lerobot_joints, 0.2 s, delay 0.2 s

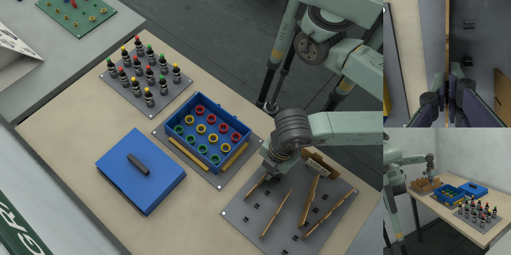R joints -73 99 77 124 75 95 138, 607 68 58, 0 0 -100, 18 98 0, 2. Torso joints 583. Base. Camera 973 79 890, -38 -29 -88, -57 82 -2
{"j1.pos": -73.4, "j2.pos": 99.4, "j3.pos": 77.1, "j4.pos": 123.8, "j5.pos": 75.1, "j6.pos": 95.3, "j7.pos": 138.2, "grip.pos": 2, "t1.pos": 582.6, "forward.pos": 0.0, "left.pos": 0.0, "turn_left.pos": 0.0}

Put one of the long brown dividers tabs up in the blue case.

{"j1.pos": -72.3, "j2.pos": 103.9, "j3.pos": 70.3, "j4.pos": 119.9, "j5.pos": 68.1, "j6.pos": 99.3, "j7.pos": 136.0, "grip.pos": 0, "t1.pos": 582.6, "forward.pos": -0.2, "left.pos": 0.2, "turn_left.pos": 0.0}
